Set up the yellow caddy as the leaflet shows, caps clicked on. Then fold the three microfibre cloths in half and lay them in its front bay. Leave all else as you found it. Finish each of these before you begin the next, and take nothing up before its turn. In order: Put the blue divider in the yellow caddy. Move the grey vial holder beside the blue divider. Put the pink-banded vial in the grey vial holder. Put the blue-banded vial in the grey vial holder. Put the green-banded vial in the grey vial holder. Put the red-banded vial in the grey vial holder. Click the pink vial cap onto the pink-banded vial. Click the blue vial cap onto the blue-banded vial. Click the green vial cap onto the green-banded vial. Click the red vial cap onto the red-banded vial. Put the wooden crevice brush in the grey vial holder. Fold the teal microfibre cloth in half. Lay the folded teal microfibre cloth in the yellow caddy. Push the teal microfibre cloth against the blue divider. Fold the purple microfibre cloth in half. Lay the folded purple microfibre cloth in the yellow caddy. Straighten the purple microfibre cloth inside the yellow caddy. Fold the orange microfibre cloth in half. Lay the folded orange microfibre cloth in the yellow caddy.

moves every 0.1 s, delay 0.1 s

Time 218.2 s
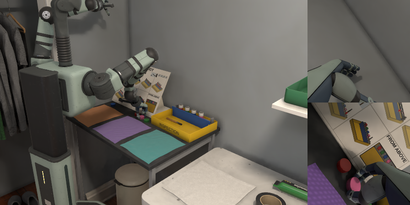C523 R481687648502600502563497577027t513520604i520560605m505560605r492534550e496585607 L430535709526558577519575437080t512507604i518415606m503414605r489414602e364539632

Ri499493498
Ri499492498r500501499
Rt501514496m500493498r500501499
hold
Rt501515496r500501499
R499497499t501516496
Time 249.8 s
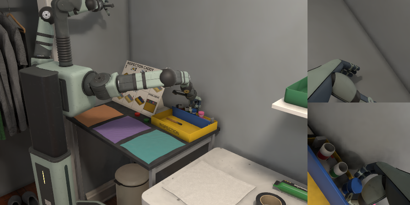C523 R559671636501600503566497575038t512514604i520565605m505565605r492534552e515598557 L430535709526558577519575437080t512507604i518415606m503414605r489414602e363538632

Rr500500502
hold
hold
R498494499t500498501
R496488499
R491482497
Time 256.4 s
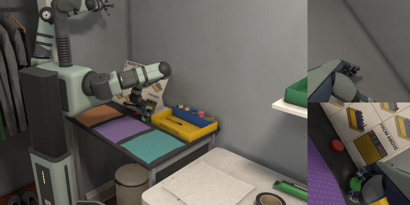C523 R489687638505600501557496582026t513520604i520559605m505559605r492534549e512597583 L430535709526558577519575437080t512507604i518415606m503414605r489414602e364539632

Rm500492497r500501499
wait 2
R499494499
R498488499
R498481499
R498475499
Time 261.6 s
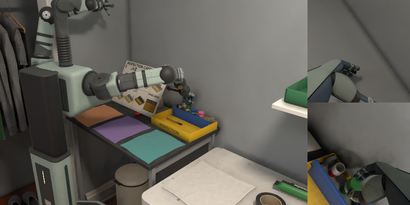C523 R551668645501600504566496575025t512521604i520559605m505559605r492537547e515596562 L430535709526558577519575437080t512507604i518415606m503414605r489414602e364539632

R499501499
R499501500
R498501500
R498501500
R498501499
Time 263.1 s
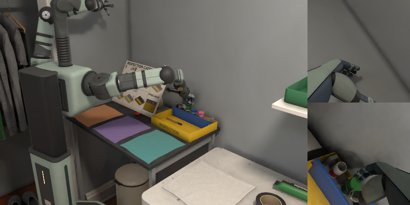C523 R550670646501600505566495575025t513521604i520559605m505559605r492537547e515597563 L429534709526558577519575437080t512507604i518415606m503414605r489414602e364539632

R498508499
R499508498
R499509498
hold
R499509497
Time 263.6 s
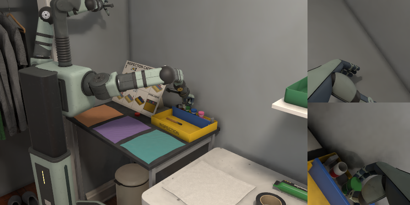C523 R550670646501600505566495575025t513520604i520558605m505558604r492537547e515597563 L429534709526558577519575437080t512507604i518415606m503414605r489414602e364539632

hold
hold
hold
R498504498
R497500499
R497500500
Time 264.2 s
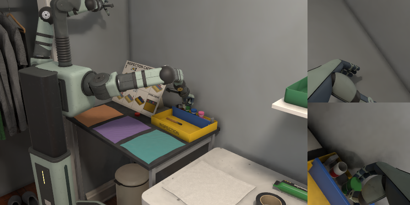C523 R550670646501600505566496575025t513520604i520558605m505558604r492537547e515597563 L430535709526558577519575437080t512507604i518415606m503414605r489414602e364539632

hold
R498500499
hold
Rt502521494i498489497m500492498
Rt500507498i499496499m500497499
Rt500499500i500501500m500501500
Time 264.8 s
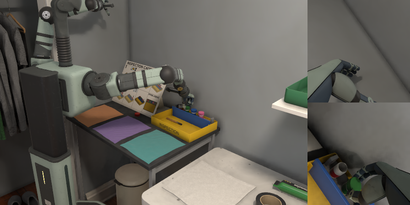C523 R550670646501600504566496575026t513520604i520559605m505558604r492537547e515596563 L430534709526558577519575437080t512507604i518415606m503414605r489414602e364539632

hold
Ri500501500m500501500
R498500499t500500499m500501500
Rt500498500i500503500m500503500
Rt500494500i500506500m500506500r500499502
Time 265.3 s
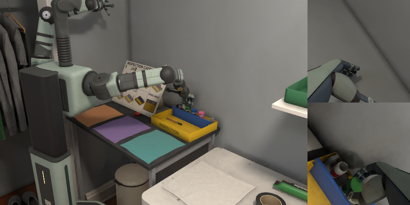C523 R550670646501600504566496575030t513518604i520561605m505561604r492537547e515597563 L430535709526558577519575437080t512507604i518415606m503414605r489414602e364539632

Rm500506500r500498505
Ri500502500m501503500r500498505
Rt500499500m501500500r500498505
Rr500499504
hold
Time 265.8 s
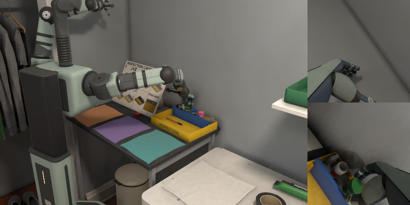C523 R550670646501600504566496575040t513513604i520565605m505566605r492534553e515597563 L430535709526558577519575437080t512507604i518415606m503414605r489414602e364539632

Rr500500502
Rt500501500
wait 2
R498494499
R497488499500500499500
R492484496
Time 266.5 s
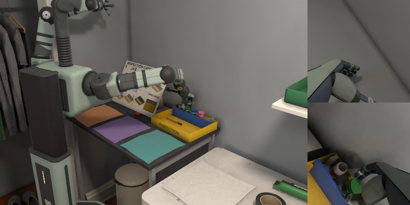C523 R550669646501600504566496575039t513513604i520565605m506566605r492534555e515596563 L430535709526558577519575437080t512507604i518415606m503414605r489414602e364539632

R485482493
R477483492499497500500
R470487492499493500500t500499500i500501500
R465492494500490500500
R463495495500488500500m500501500
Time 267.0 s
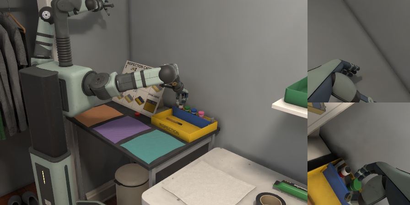C523 R539661642502600504560496580040t513513604i520566605m506566605r492534555e514594556 L430535709526558577519575437080t512507604i518415606m503414605r489414602e364539632

R463497496499487500500e500506490
R462497496499487499500t500499500i500501500e500506492
R462498496500487500500e499502492
R463498497500487500500e499500494
R464500499500487500500
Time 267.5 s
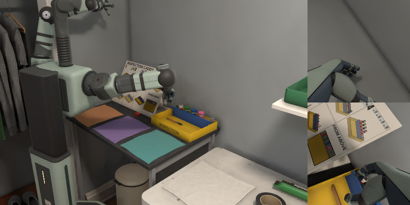C523 R519660640502600504539496592041t513512604i520567605m506566605r492534555e513595549 L430535709526558577519575437080t512507604i518415606m503414605r489414602e364539632

R466502501500487500500
R468503504500487500500
R469505505499487500500
R469506506500487501500
R469505506500486501500
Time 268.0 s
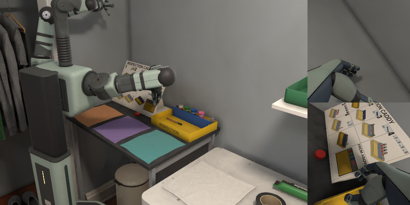C523 R502662641501600503516496599042t513512604i520567605m506566605r492534555e514595551 L430535709526558577519575437080t512507604i518415606m503414605r489414602e364539632

R469505505500486500500
R470505505500487500500
R470506507500487500500
R471508510500487500500
R475511515500489501500
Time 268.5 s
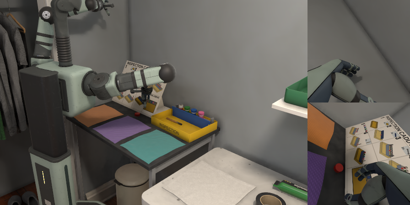C523 R485666645501600503490497599042t513512604i520567605m506566605r492534555e514593558 L430535709526558577519575437080t512507604i518415606m503414605r489414602e364539632

R479515519500492501500e500505530
R482519522500493501500
R484520523500493501500
R488520519500495501500
R492520513500497501500
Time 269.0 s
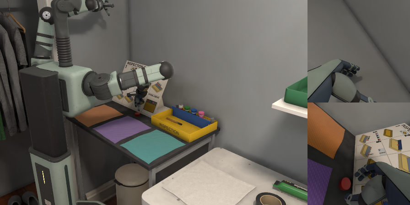C523 R475676656498600503475497597042t513512604i520567605m506566605r492534555e513595575 L430535709526558577519575437080t512507604i518415606m503414605r489414602e364539632

R497517507
R499513503
R500506501
hold
hold
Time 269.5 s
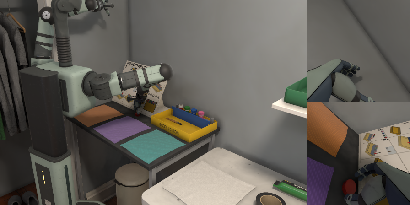C523 R475683659497600503473497596042t513512604i520567605m506566605r492534555e512599582 L430535709526558577519575437080t512507604i518415606m503414605r489414602e364539632

hold
R498500500
R498501500t500499500m500501500
R499503500
R499504500501499499500
R499505500
R499505500
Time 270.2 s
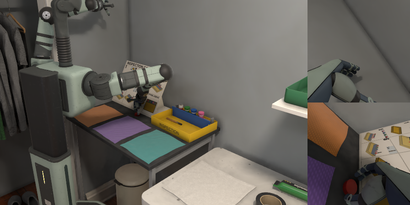C523 R474684660498600503473496596043t513511604i520567605m506567605r492534555e512600582 L430535709526558577519575437080t512507604i518415606m503414605r489414602e364539632

R499505500
R499504500t500501500m500499500
R499503499
R498502499
hold
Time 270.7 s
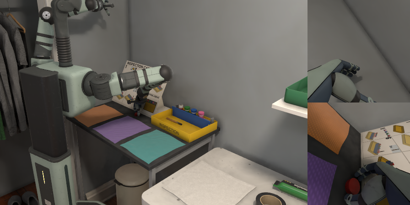C523 R475687660498600504473496596042t513512604i520567605m506567605r492534555e512601583 L430535709526558577519575437080t512507604i518415606m503414605r489414602e364539632

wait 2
Rt500503500i500497500m500498500
Rt500505500i500495500m500496500
hold
Rt500504500i500496500m500496501
Rt500504500i499498500m500499500
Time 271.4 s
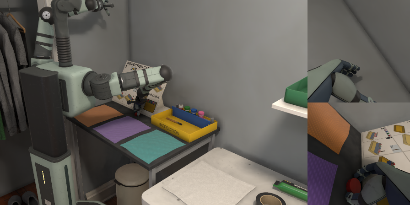C523 R474687660498600504473496596034t513516604i520563605m506563605r492534555e512602583 L430535709526558577519575437080t512507604i518415606m503414605r489414602e364539632

Rt500499500i500499500
Rt500501500i500499500m500499500
Rt500508499i500495499m500495499r500500499
Rt501515497i499492498m499492498r500500497
Rt501515497
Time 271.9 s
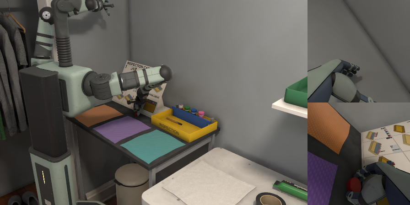C523 R474687660498600504473496596029t513518604i520560605m506561605r492534555e512601583 L430535709526558577519575437080t512507604i518415606m503414605r489414602e364539632

Rt501516496i499492499m500492498
Rt501517496m500492498r500500498
Rt501518495i499490498m500490497r500500498
Rt502519495m500489497r500500498
Rr500500498
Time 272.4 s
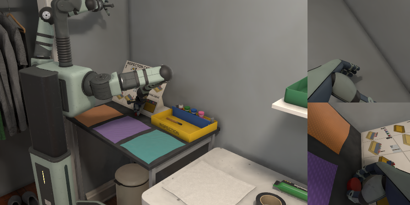C523 R474687660498600504473496596026t513520604i520559605m505560605r492534551e512601583 L430535709526558577519575437080t512507604i518415606m503414605r489414602e364539632

Rr500500498
hold
hold
Rm499490497r500501499
hold
hold
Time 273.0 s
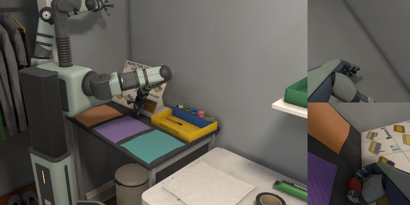C523 R474687660498600504473496596026t513520604i520558605m505559605r492534548e512601583 L430535709526558577519575437080t512507604i518415606m503414605r489414602e364539632

hold
R499495499r500501499
R499490499
R498484499
R498481497500501500500
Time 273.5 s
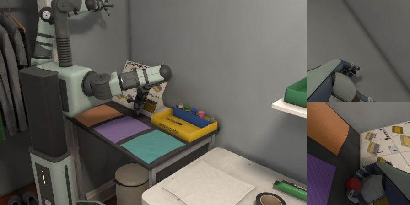C523 R474684659498600503473496596026t513520604i520558605m505559605r492535547e512600582 L430535709526558577519575437080t512507604i518415606m503414605r489414602e364539632

R502480494500504500500
R506480490500507500500e503493483
R510481488500509500500
R511483487500510500500
R511483487500510500500
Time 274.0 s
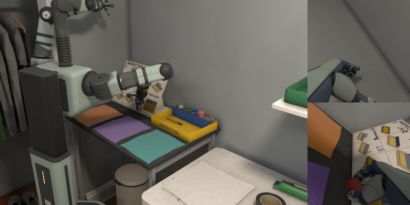C523 R478674655498600504484496599026t513520604i520558605m505559605r492536547e513596575 L430535709526558577519575437080t512507604i518415606m503414605r489414602e364539632

R511484487500510500500
R513485487500510499500
R515487487499510499500
R517490488499509500500t500519495r500501499
R519492489500509500500
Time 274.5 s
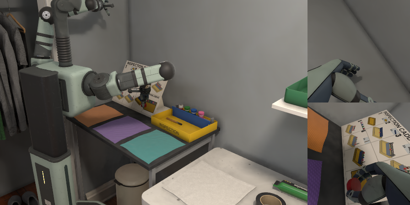C523 R486666648499600504503496600026t513520604i520558605m505559605r492536547e514592564 L430535709526558577519575437080t512507604i518415606m503414605r489414602e364539632

R521492489500510500500
R521492490500510500500
R520493490500510499500
R520493489500510499500
R520492489500509500500
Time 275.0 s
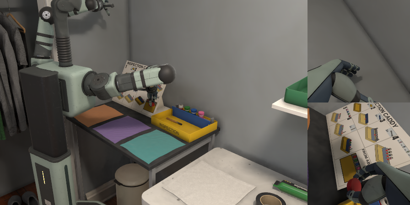C523 R498663642499600504521496598026t512520604i520558605m505559605r492536546e514593555 L430535709526558577519575437080t512507604i518415606m503414605r489414602e364539632

R520492490500509500500
R521494493500510499500t502519495
R522495497500510499500
R523497503499508500500
R525498508499507500500e502501509
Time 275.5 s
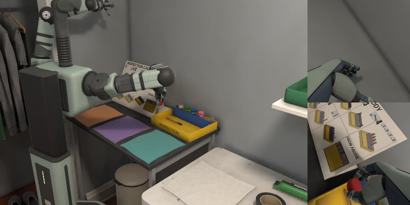C523 R510660639500600505538496592026t512520604i520558605m505559605r492536546e513594549 L430535709526558577519575437080t512507604i518415606m503414605r489414602e364539632

R526499512500507499500e502500512
R525500512500507499500
R525499512500507500500
R525499512500507500500
R525499512501507499500
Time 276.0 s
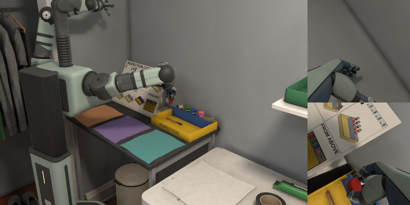C523 R525660646500600504550497587026t512520604i520558605m505559605r492536546e514593555 L430535709526558577519575437080t512507604i518415606m503414605r489414602e364539632

R525500512501507499500
R525502513500507500500t503519494
R523503514500506500500
R518506512500506499500
R513508510500505499500
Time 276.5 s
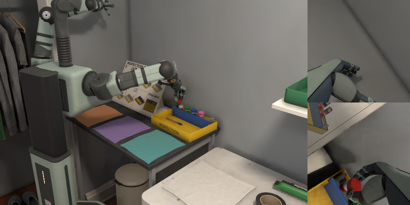C523 R539661653501600504560496580026t513520604i520558605m505559605r492536546e514591565 L430535709526558577519575437080t512507604i518415606m503414605r489414602e364539632

R506509506
R502508502
R500504500
hold
hold
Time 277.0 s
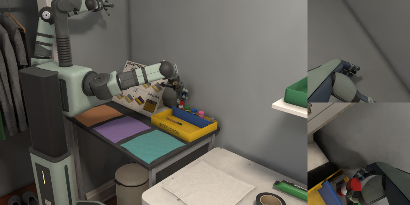C523 R542665655501600504563496578026t513520604i520558605m505559605r492536546e513593570 L430535709526558577519575437080t512507604i518415606m503414605r489414602e364539632

hold
Rt502525492i498488497m500487495
R498499500500500499500t502527491i498487497m500486495
Ri498487496
R498500500500500499500t502527490
R497500500500500498500
hold
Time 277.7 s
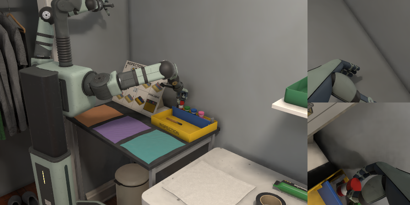C523 R542666656502600504563496578025t513520604i520558605m505559605r492536546e513593571 L430535709526558577519575437080t512507604i518415606m503414605r489414602e364539632

R498499499499500499500
R499500499499500499500
hold
R498500500499500498500
hold
